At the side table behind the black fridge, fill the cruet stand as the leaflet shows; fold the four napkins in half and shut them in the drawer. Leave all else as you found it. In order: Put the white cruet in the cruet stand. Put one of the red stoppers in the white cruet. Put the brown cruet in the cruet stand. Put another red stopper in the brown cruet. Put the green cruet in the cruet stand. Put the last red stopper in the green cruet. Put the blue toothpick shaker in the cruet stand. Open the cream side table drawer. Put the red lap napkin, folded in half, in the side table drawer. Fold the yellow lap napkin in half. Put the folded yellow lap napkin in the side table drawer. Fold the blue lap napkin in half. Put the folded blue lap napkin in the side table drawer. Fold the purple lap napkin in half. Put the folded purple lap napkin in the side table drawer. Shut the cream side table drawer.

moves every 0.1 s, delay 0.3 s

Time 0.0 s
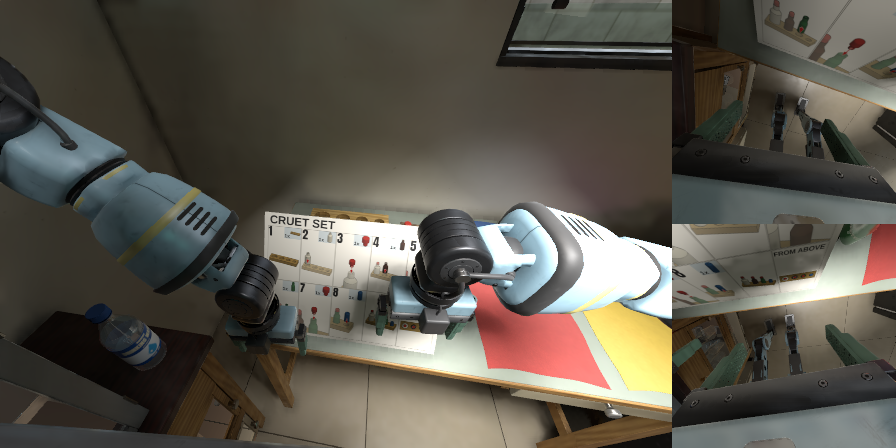C541 R535609302500600500600500495110e611561289 L469631305500600501600500495110e422515304 E503541

hold
E490501
E465503
E432506
E400508
E382509
E380509
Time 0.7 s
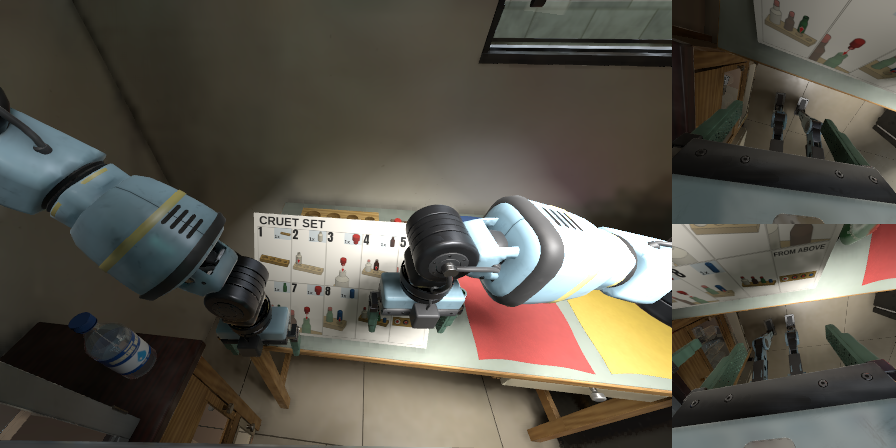C541 R526608306500600500600500507110e603561302 L461630300500600501600500507110e413515294 E496542

E397508
E429506
hold
hold
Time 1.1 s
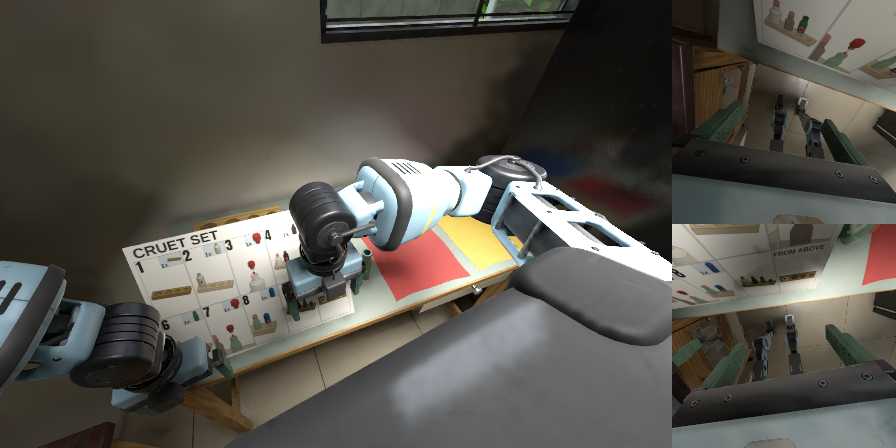C544 R488608309500600500584500554110e557560343 L433630273499600501584500554110e394514244 E468544

hold
hold
hold
hold
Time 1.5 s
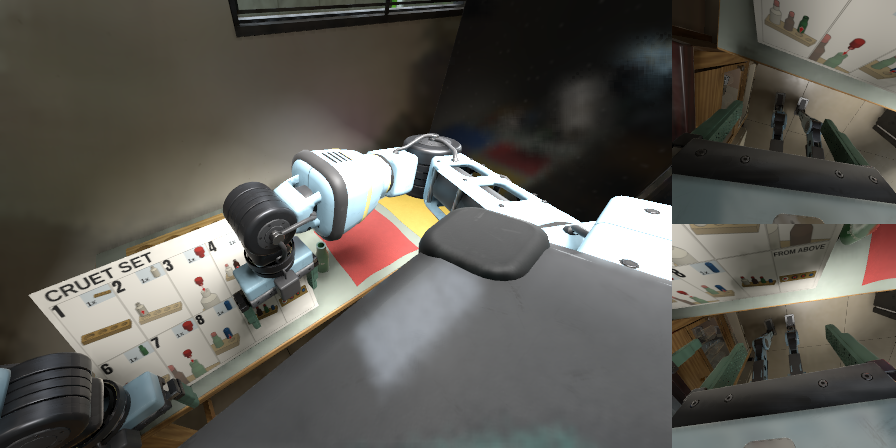C544 R478607306500600500576500565110e542560349 L428630263499600500576500565110e394514230 E460545

hold
B500499500
B500496500
B500493499
B499489498
B499486498
B499482498
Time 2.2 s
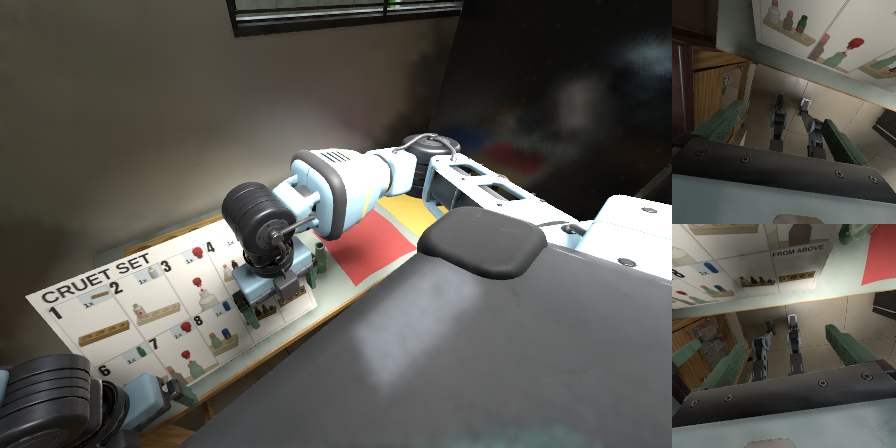C544 R478607306500600500576500565110e542560350 L428630264499600501576500565110e394514230 E460545

B499479497
B499476497
B498474496
B498471496
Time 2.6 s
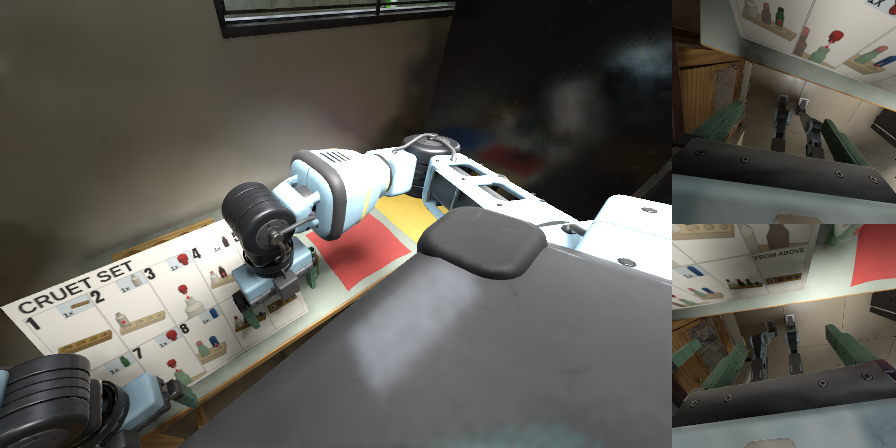C544 R478607306500600500576500565110e542560349 L428630264499600501576500565110e394514230 E460545

B498469496
B498467496
B498465495
B498464495
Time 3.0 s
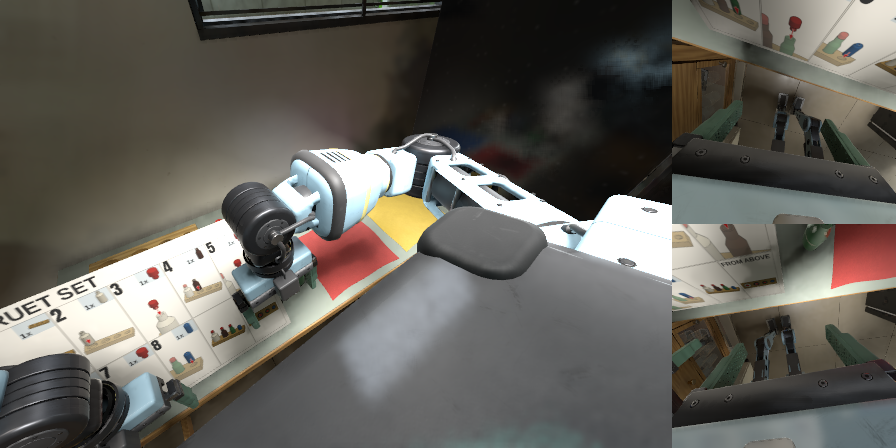C544 R478607306500600500576500565110e542560350 L428630264499600501576500565110e394514230 E460545

B498463495
B498462495
B498462495
B498462495
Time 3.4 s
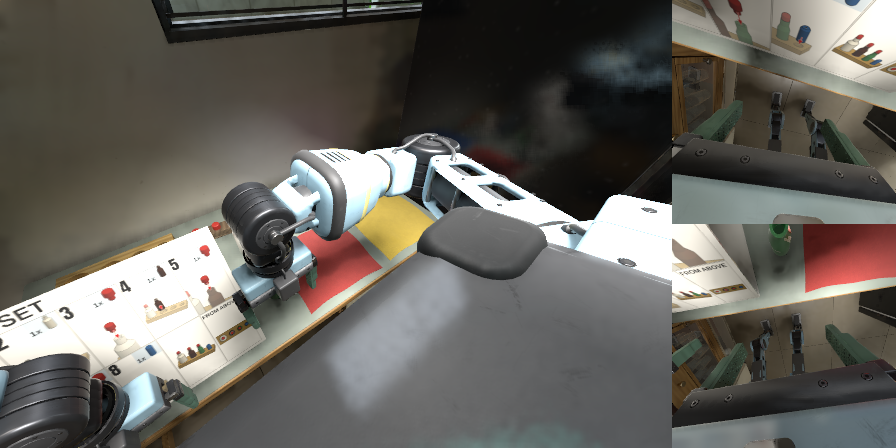C544 R478607306500600500576500565110e542560349 L428630263499600500576500565110e394514230 E460545

B497462495
B497462495
B498463495
B498465495
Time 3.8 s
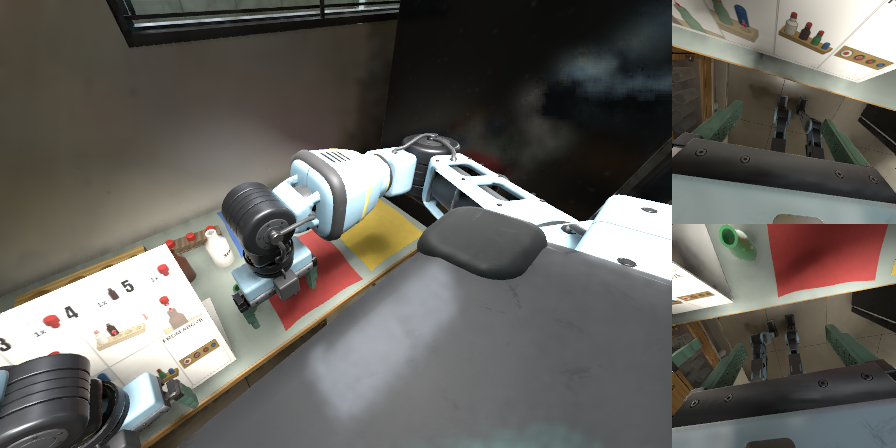C544 R478607306500600500576500565110e542560349 L428630263499600500576500565110e394514230 E460545

B498467495
B498468496
B498470496
B499473496
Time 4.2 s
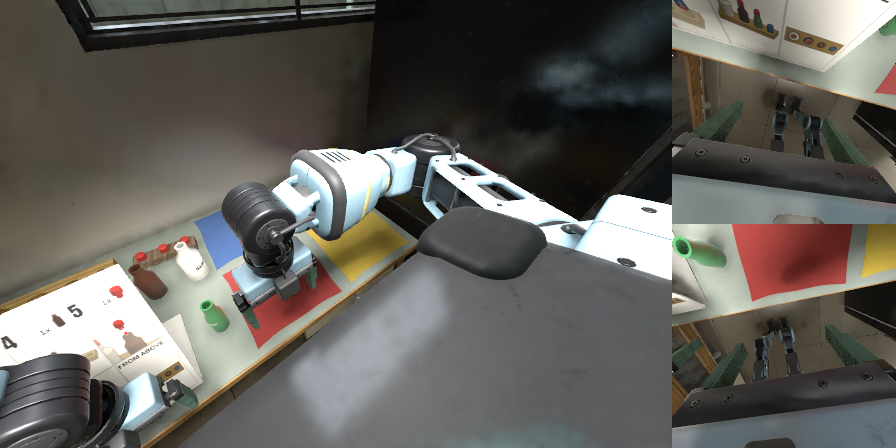C544 R478607306500600500576500565110e542560349 L428630263499600500576500565110e394514230 E460545

B499476497
B499478497
B499481497
B499485498
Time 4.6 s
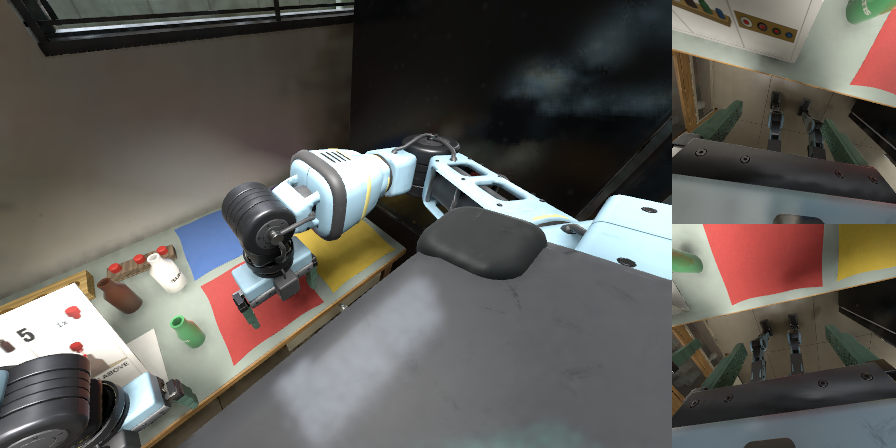C544 R478607306500600500576500565110e541560349 L428629263499600500576500565110e393514230 E460545

B499488499
B499491499
B500495499
hold
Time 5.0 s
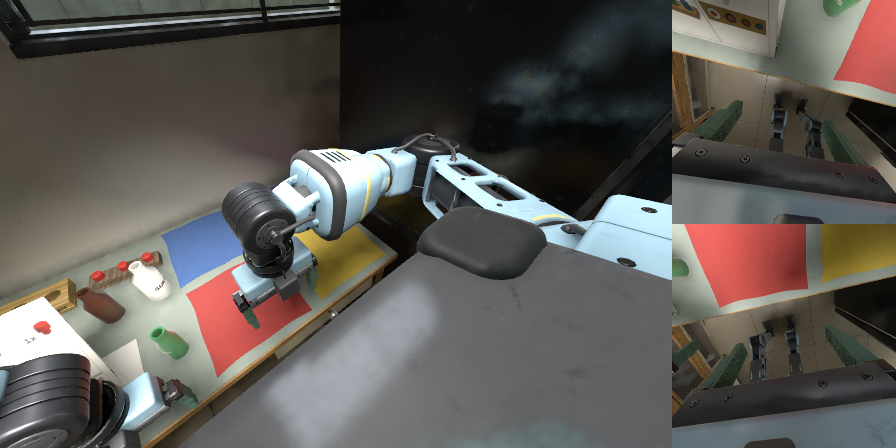C544 R478607306500600500576500565110e541560349 L428629263499600500576500565110e393514230 E460545

hold
hold
hold
hold
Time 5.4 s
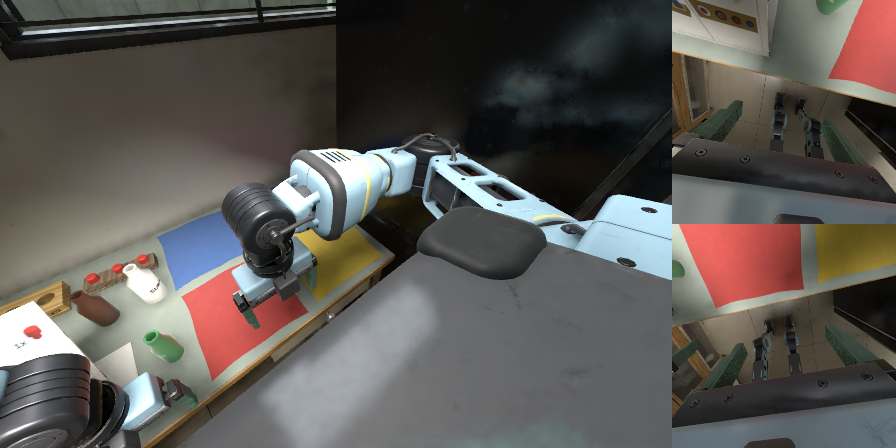C544 R478607306500600500576500565110e542560349 L428630263499600500576500565110e394514230 E460545

E504500
E522501
E553503
E587506
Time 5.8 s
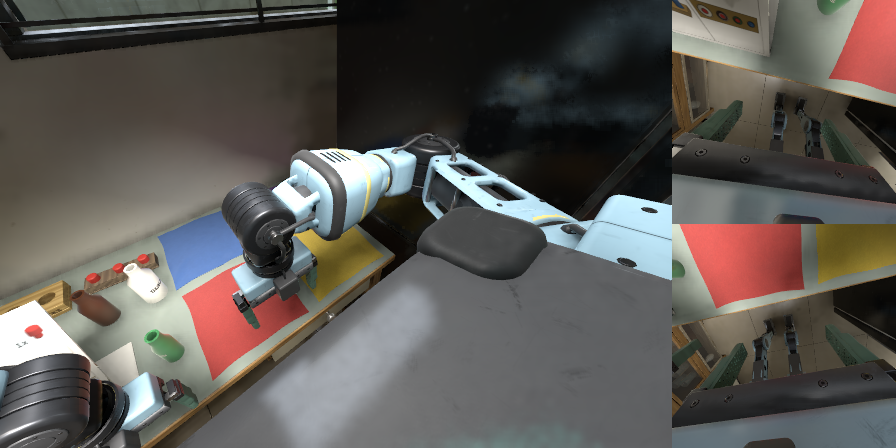C544 R478607306500600500577500564110e542560349 L428629264499600500577500564110e393514230 E460545

E613507
E626508
E623508
E604507
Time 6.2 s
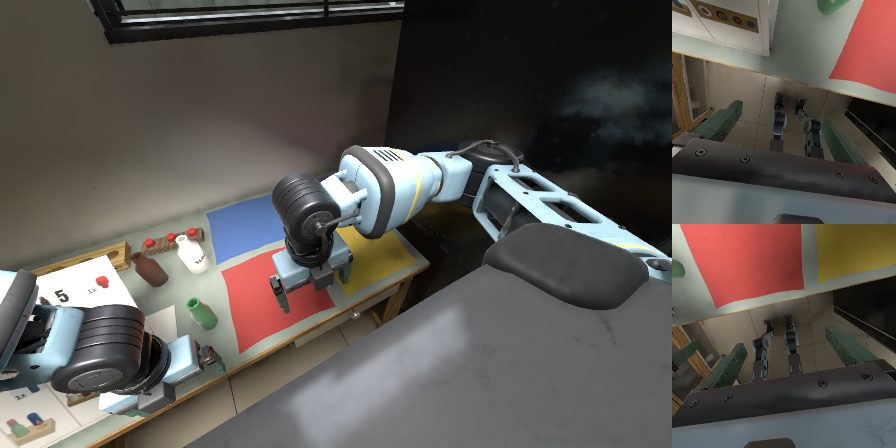C545 R502607310500600500592500538110e576559332 L441629285499600501592500538110e398514263 E478546

E570504
hold
hold
hold
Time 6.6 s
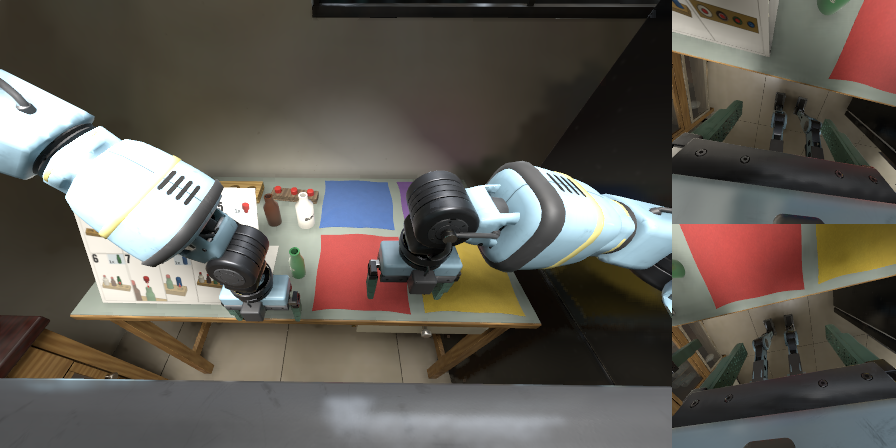C547 R537607302500600500600500492110e613559287 L472629307500600501600500492110e424513308 E505548

hold
hold
hold
hold
Re501492501
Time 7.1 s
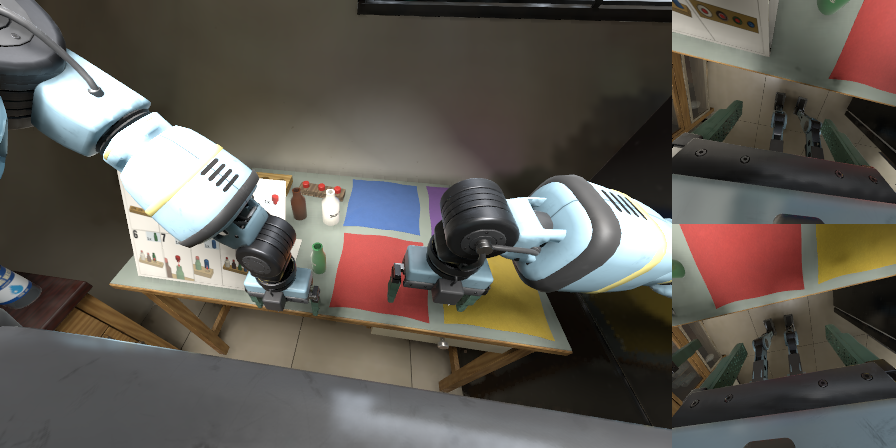C547 R541607300500600500599500487110e616559281 L476629309500600501599500487110e428513312 E508548

Re502479502
Re502471503
Re501469502
Re499470502
Re497468501
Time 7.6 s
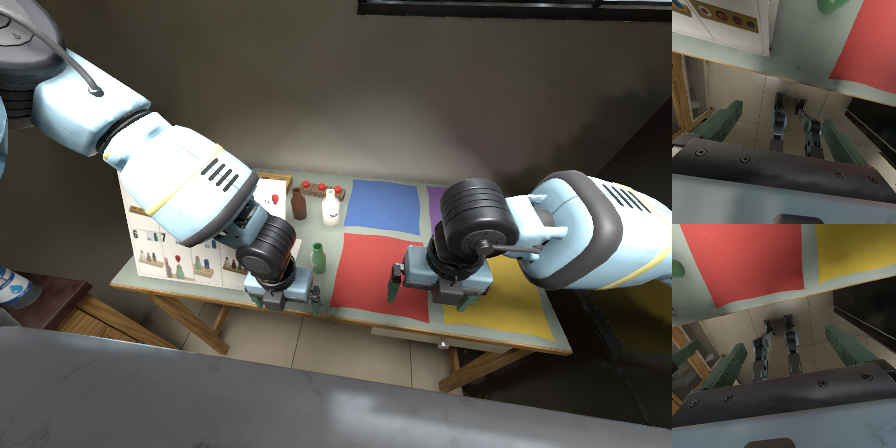C547 R541606300500600500599500487110e616551282 L476628309500600501599500487110e428513311 E508548

Re496469501
R499499500e494469501
Re493470501
Re492469500
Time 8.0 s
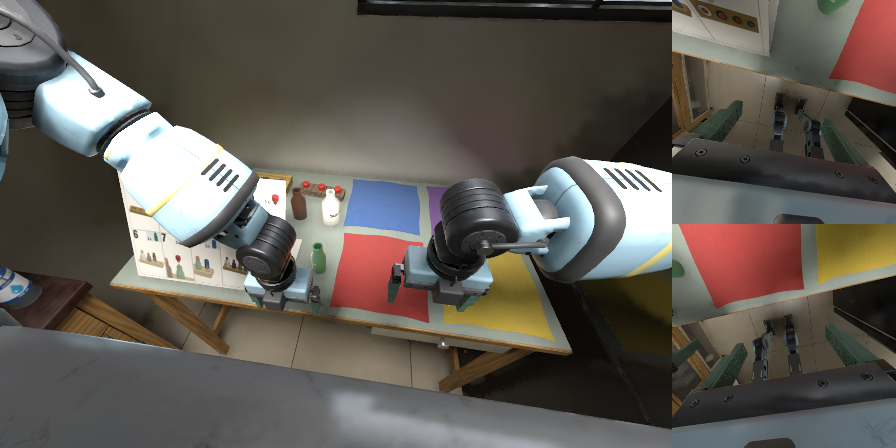C547 R541607300500600500599500487110e615538283 L476629309500600501599500487110e428513312 E508548

Re490471500
hold
hold
hold
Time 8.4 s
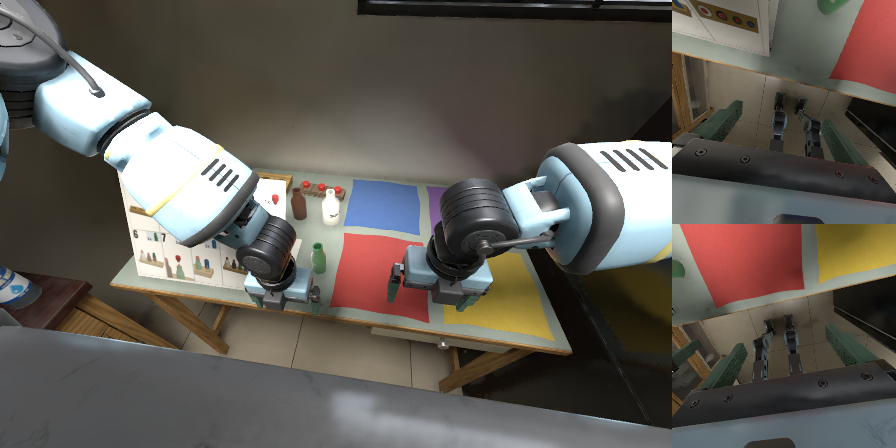C547 R541607300500600500599500487110e611524283 L476629309500600501599500487110e428513312 E508548

L502495501
L503489502500500500492e491499498
L506481504e482502498
L508474506500500500487e478504497
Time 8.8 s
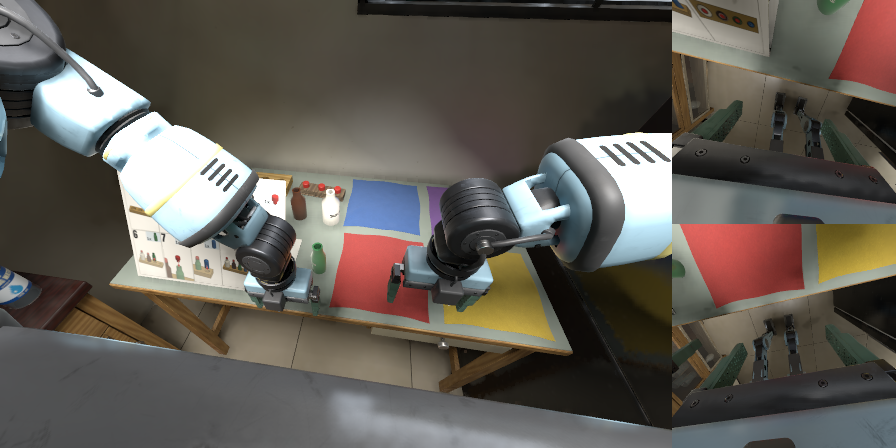C547 R541606300500600500599500487110e611524283 L476628309500600501599500487110e428513311 E508548

L510467508e476507497
L512461510500500500492e478507497
L512461509e488498496
L513458510500501500491
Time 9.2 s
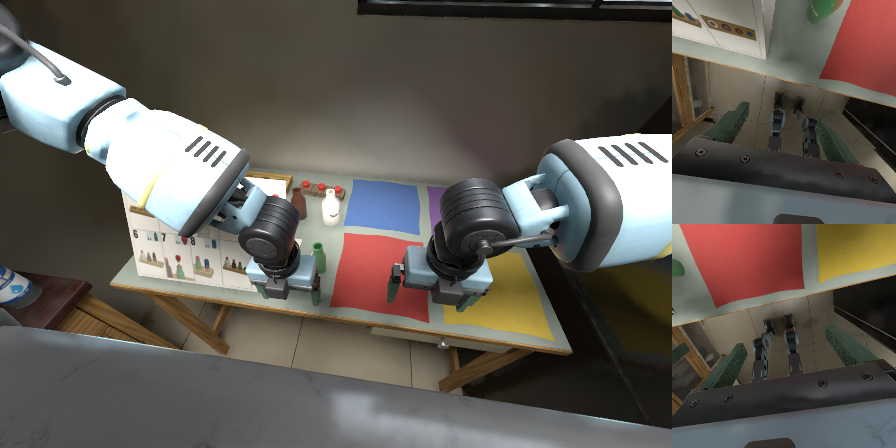C547 R541607300500600500599500487110e611524283 L479617312500600501599500487093e419514310 E508548

L514458510
L513460508499500500492
L513459509
L513460510500500500494e507482493
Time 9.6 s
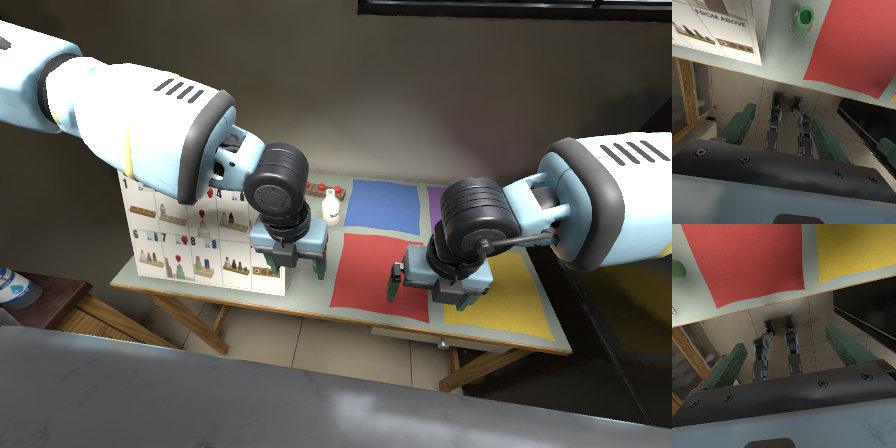C547 R541607300500600500599500487110e611524283 L485598316500600501599500486076e416511308 E508548

L512465508
L510471506
L507478505
L504487504
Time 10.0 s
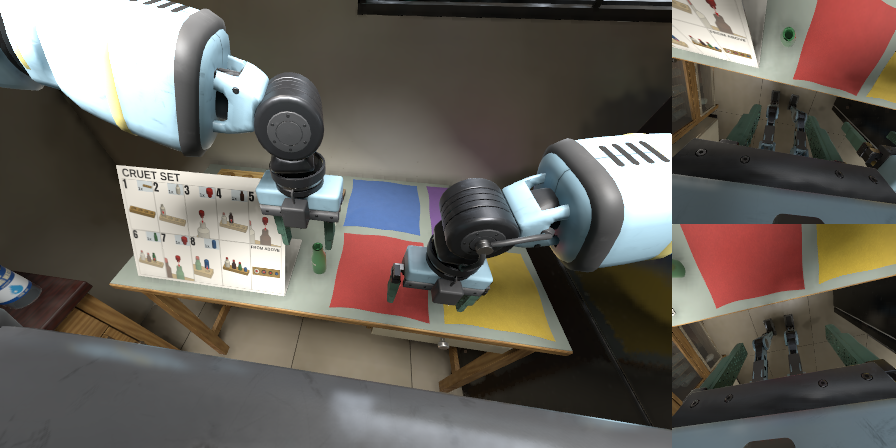C547 R541606300500600499599500487110e611524283 L490581319500600500599500486062e418503305 E508548

L501494502
L500498500499500500497
L500500500
L500501500500500500500
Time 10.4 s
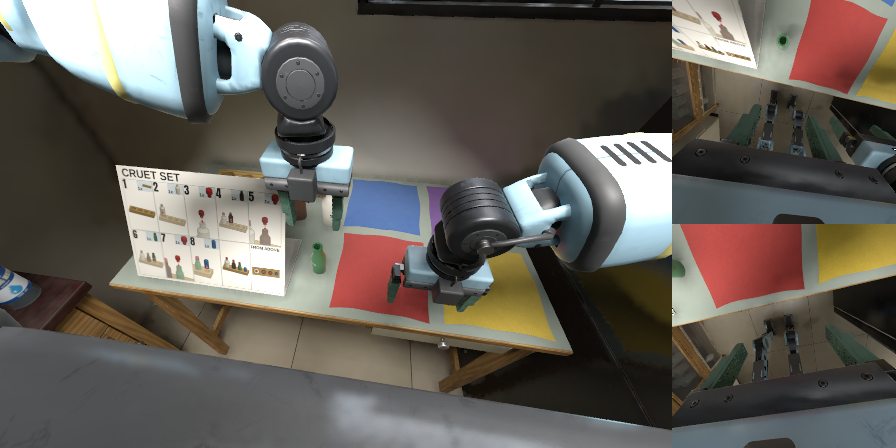C547 R541606300500600500599500487110e611524283 L492574321500600500599500486062e419502304 E508548

hold
L500500500
hold
hold
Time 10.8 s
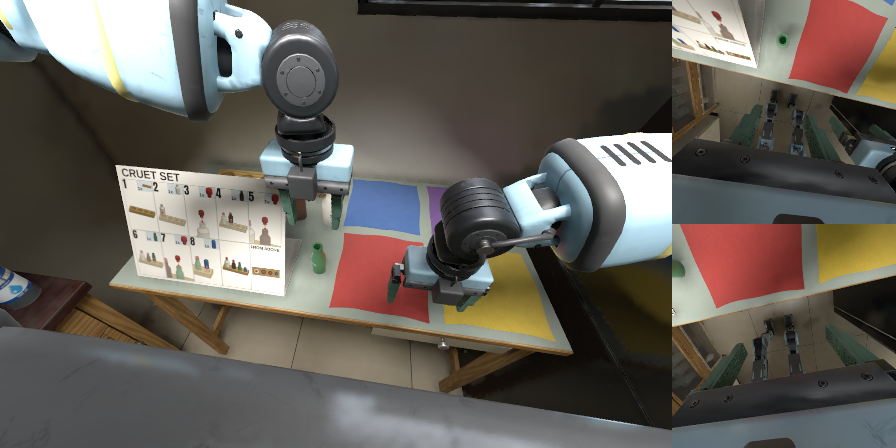C547 R541606300500600500599500487110e611524283 L492574321500600500599500486059e419502304 E508548

B503501500
B512504500
B524507500
B536510500
B546513500
B554515500
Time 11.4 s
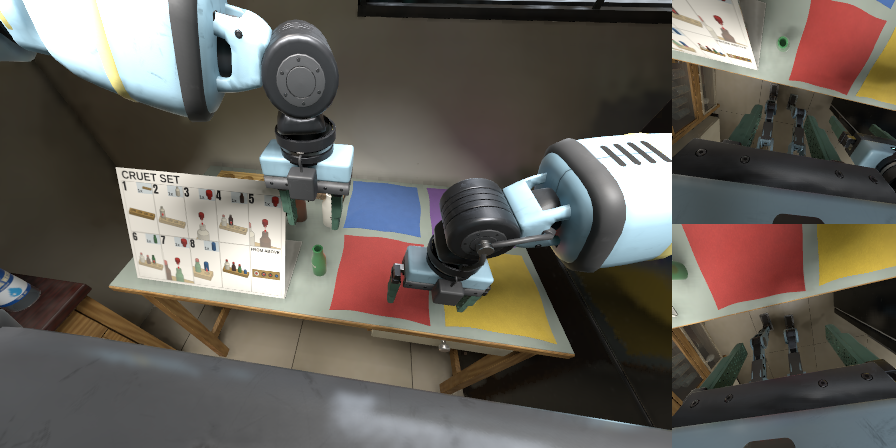C547 R541606300500600500599500487110e611524284 L492574321500600500599500486059e419502305 E508548

B559516499
B560517499
B559517500
B555515500
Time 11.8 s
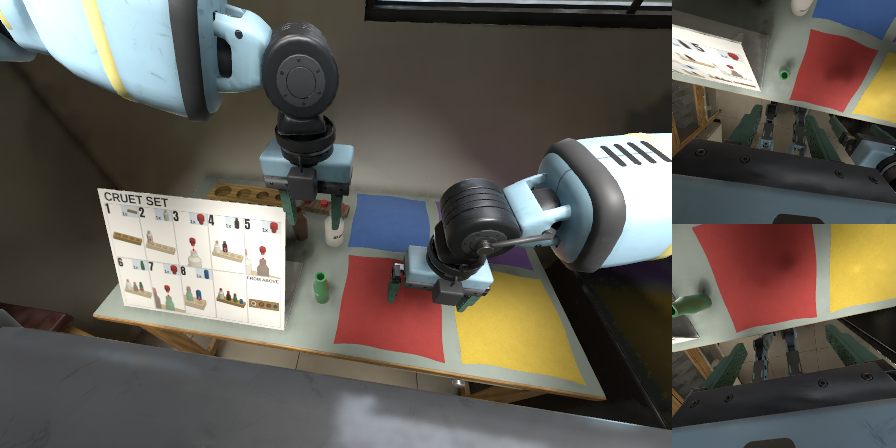C547 R541606300500600500599500487110e611524283 L492574321500600500599500486059e419502304 E508548

B548513500
B540511500
B529508500
B516505500
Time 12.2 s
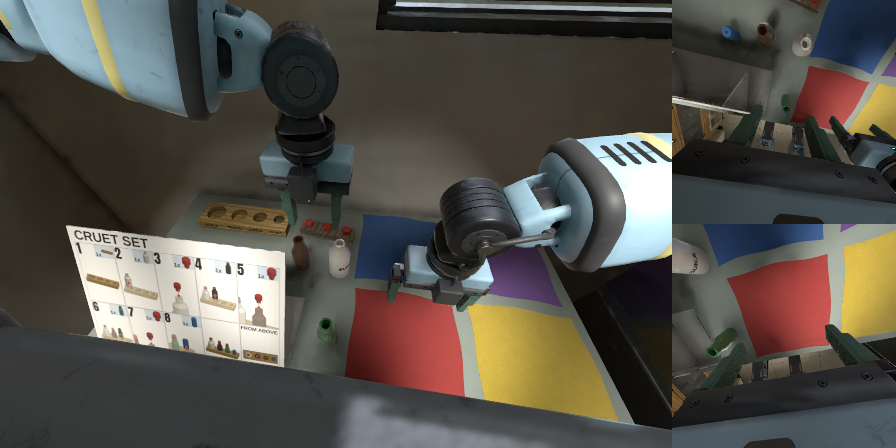C547 R541606300500600499599500487110e611523282 L492574321500600500599500486059e419502303 E508548

hold
hold
hold
hold
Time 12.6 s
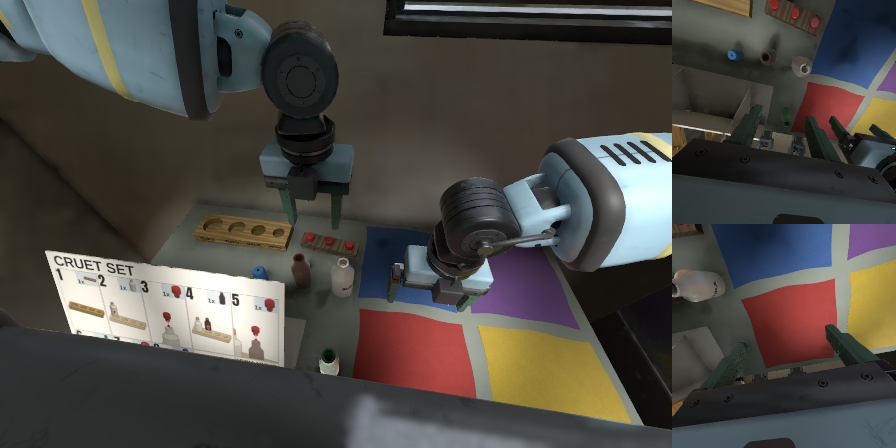C547 R541606300500600499599500487110e611523282 L492574320500600499599500486059e419502303 E508548

hold
hold
hold
hold
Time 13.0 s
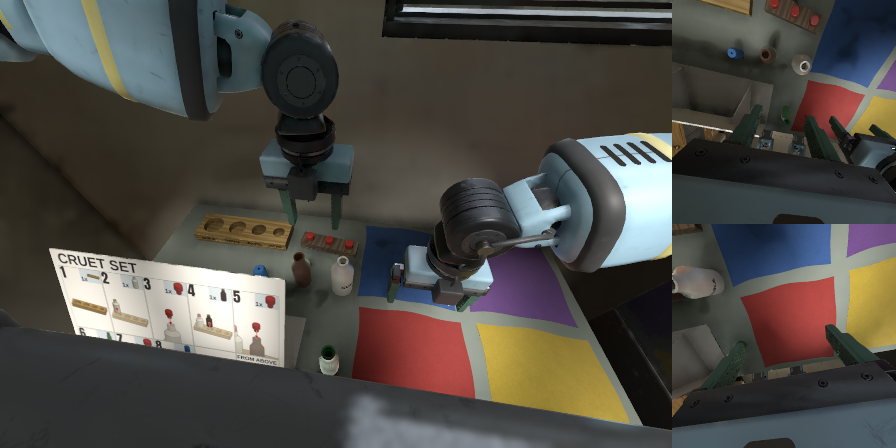C547 R541606300500600499599500487110e611524283 L492574321500600500599500486059e419502304 E508548

hold
hold
R502500500 L503503503
R505501498 L508506505
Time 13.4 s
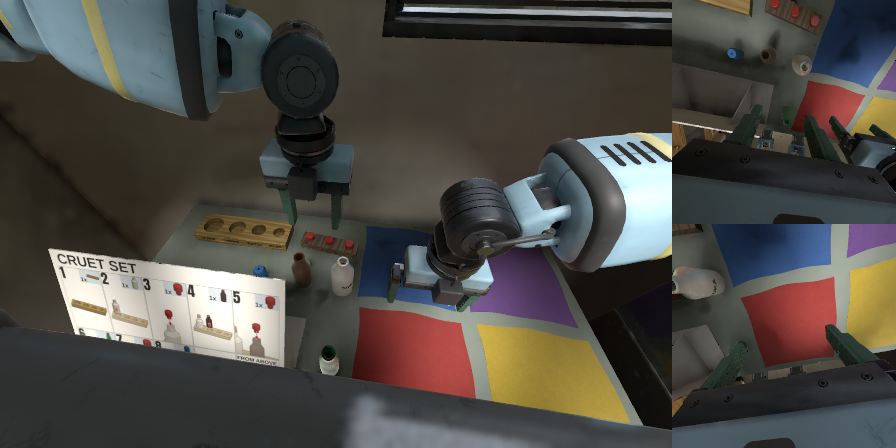C547 R541606300500600500599500487110e611524283 L492574321500600500599500486059e419502304 E508548

R509502497 L514510509
R512502496 L519515513500500500496
R516502495 L522522517
R518502494 L522528518
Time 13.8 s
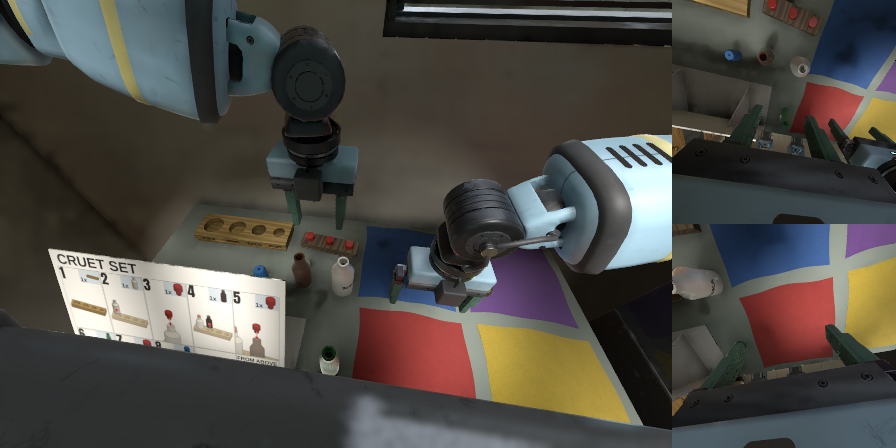C547 R543607299500600500599500487110e613524282 L496577323500600500599500486059e423503306 E508548

R519503494 L516534514e520519511
R519503494 L509539510501500499496e514518509
R518502494 L504541507e511518508
R518502494 L501541505
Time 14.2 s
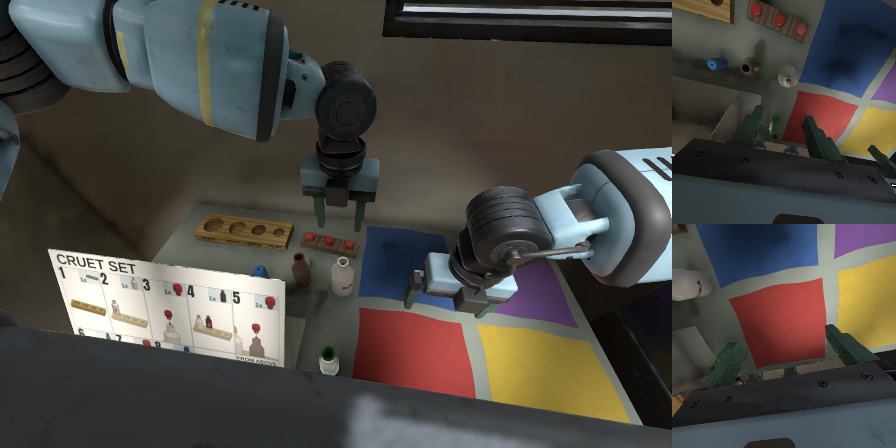C547 R550608297500600500599500487110e620525276 L504589330499600499599500486055e433511311 E508548

R516502495 L500536504
R514503496 L500531503
R510501497 L500521503
R506500498 L500514502
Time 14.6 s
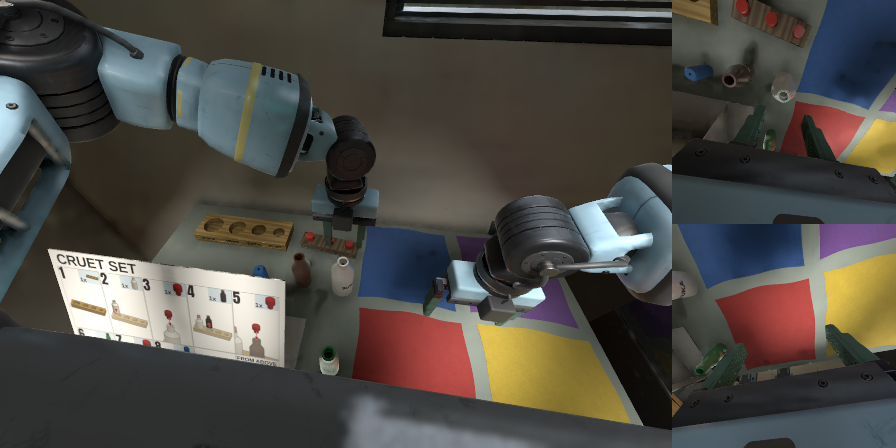C547 R558609294500600500599500487110e626527269 L505606332500600500599500486051e437520314 E508548

R503500499 L500507501
hold
hold
L500503500500500500497
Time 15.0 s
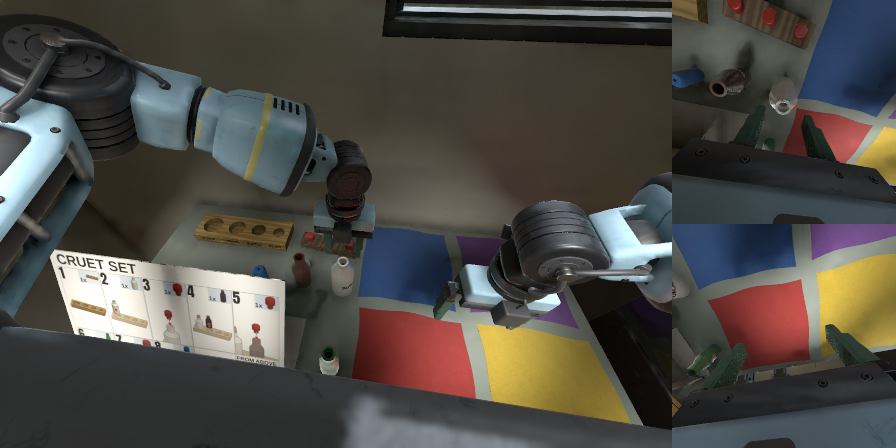C547 R561609293500600500599500487110e629528266 L505613333500600500599500486051e438524316 E508548

L500508500499500500496
L500515500
L500521500e505509502
L499524500
R500500500 L499522500500499500497
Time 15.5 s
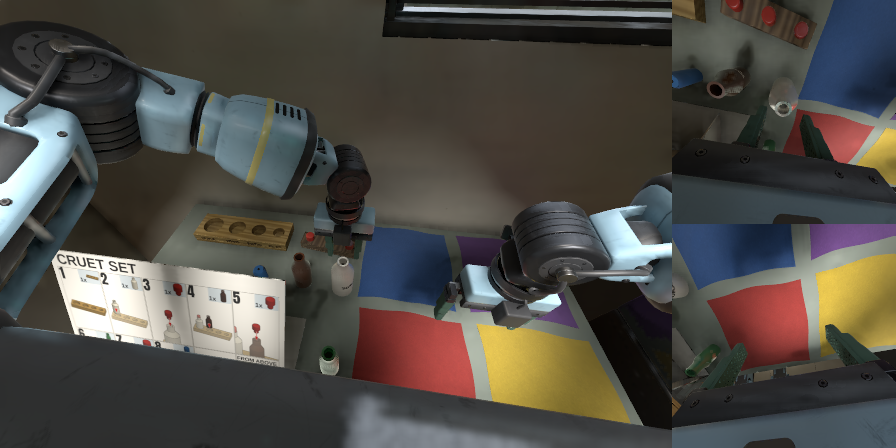C547 R561609293500600500599500487110e629528267 L505616333500600500599500486047e439526316 E508548

L500517500
L500511500
L500505500
hold
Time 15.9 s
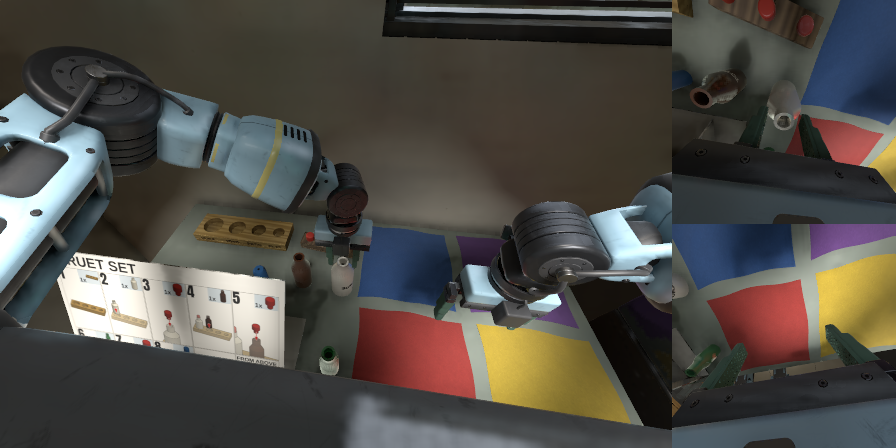C547 R561609293500600500599500487110e629528266 L505625333500600499599500487044e441531317 E508548

hold
L500500500500500500495
hold
L500500500500500500495
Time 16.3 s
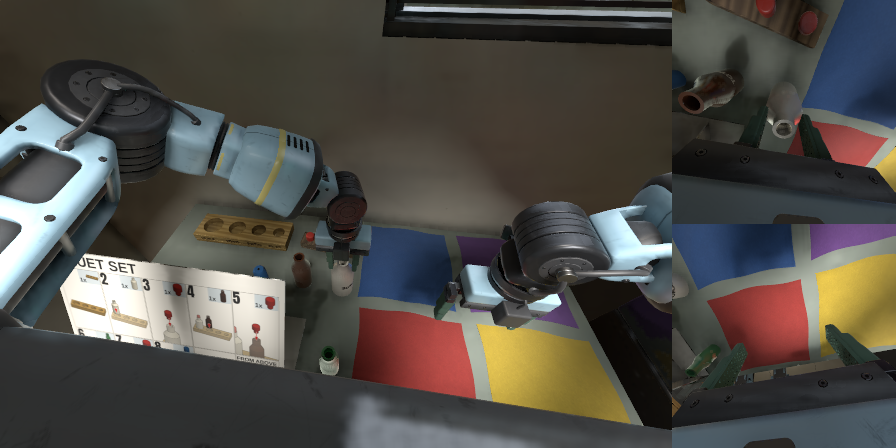C547 R561609293500600500599500487110e629528267 L505627333500600499599500487044e441532317 E508548

hold
L500500500500500500495
hold
L499502500500500500495
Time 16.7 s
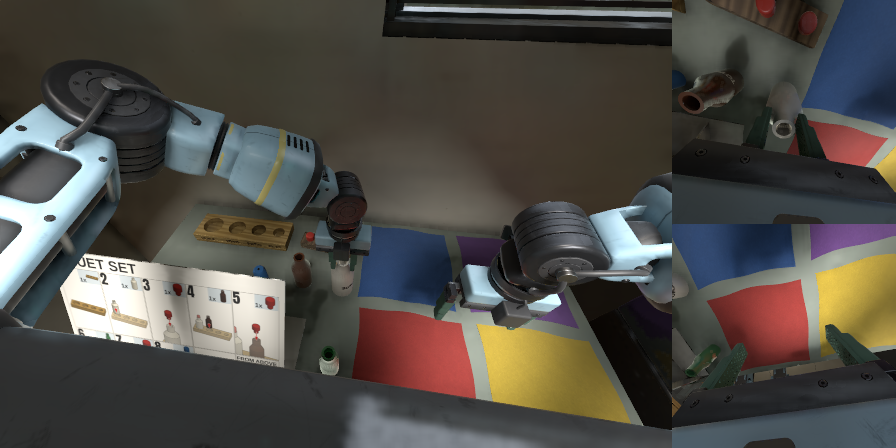C547 R561609293500600500599500487110e629528267 L505627333500600499599500487034e441532317 E508548

hold
L499503499500500500495
hold
L500504499500500500495
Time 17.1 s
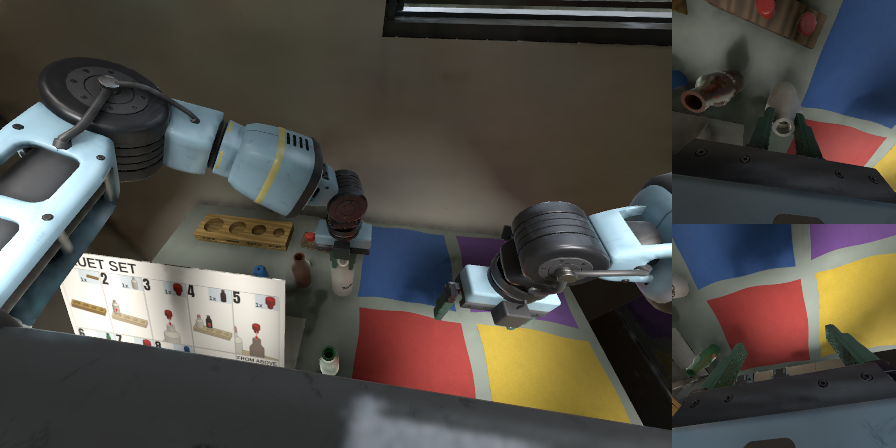C547 R561609293500600500599500487110e629528267 L505626334500600500599500487028e441532317 E508548

hold
L499504500499500500504
hold
hold
L499498499500500500500
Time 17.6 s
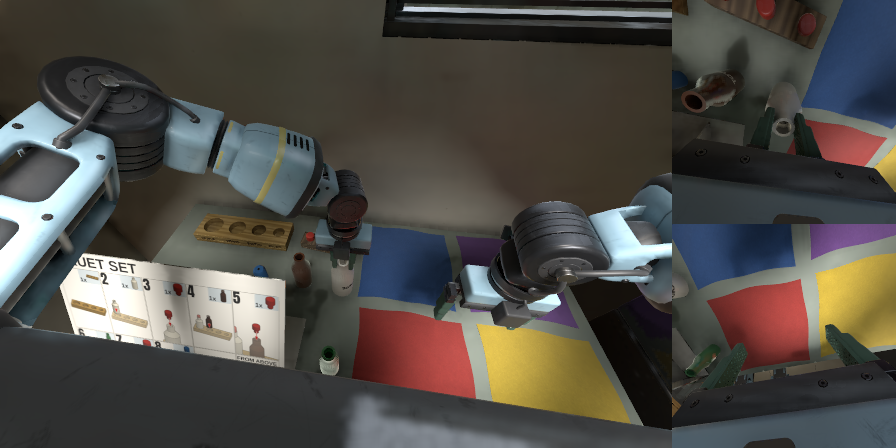C547 R561609293500600500599500487110e629528267 L505626334500600500599500487027e441532317 E508548

L499491500
L500479501
L500469501e495480496
Re499496500 L500460503e493476494
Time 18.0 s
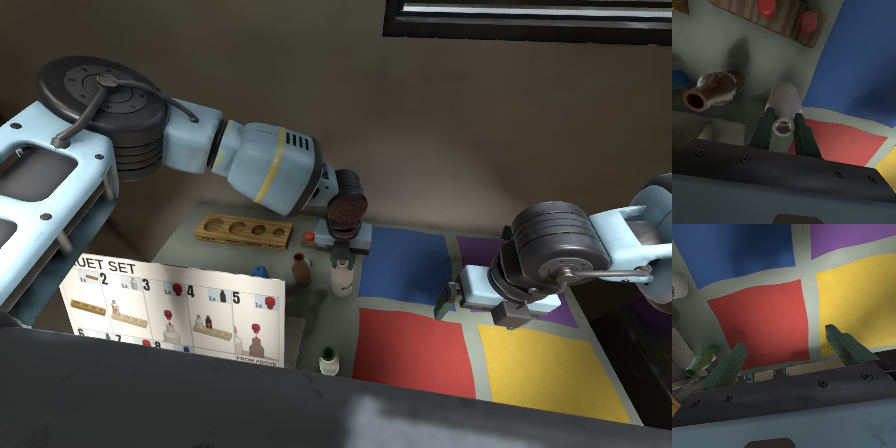C547 R561609293500600499599500487110e629528266 L505625333500600500599500487027e440531317 E508548

L499456505e491477494
L497455511e490478493
R500501500500500500500 L493458515500500500500e489483494
L485462521e484485494
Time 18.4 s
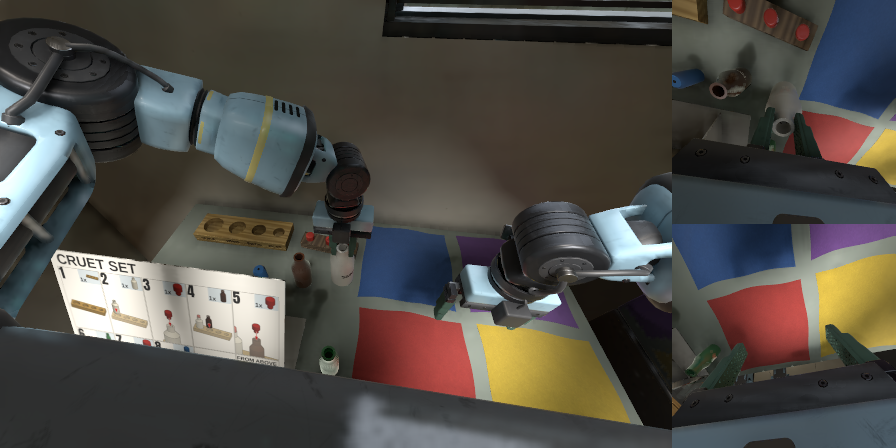C547 R561609294500600500599500487110e629527267 L504608335500600500599500487027e437522315 E508548

L475475523e480493496
L467488525e475499497
L462497525e473503497
L459504523500500500500e473507498
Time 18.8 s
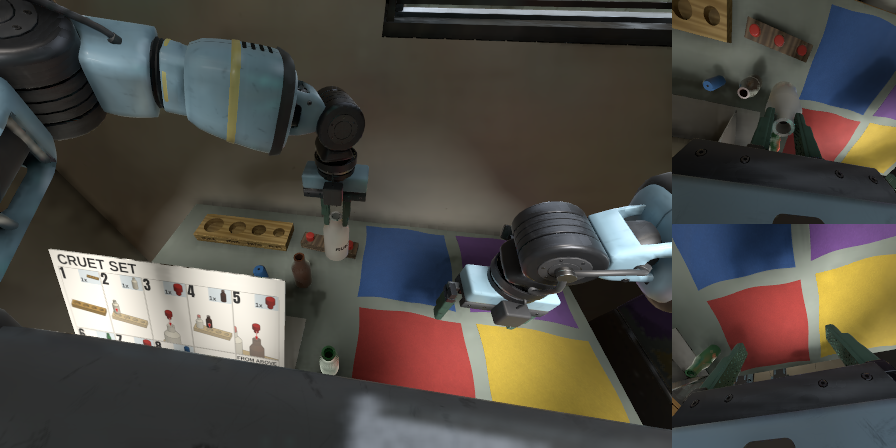C547 R561609294500600500599500487110e629527267 L498593343500600499599500487027e430516313 E508548

L460502524e474505496
L460504523e478507497
L460503524e479507496
L459503524e480508496
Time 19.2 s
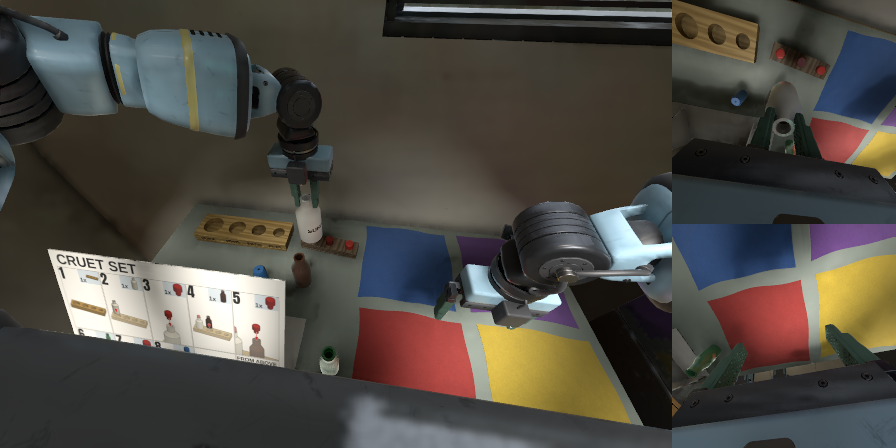C547 R561609293500600500599500487110e629527266 L480593353500600500599499487027e419518311 E508548

L459504523e482508496
L459506522e483509496
L460509520e485511497
L459514518e485513497
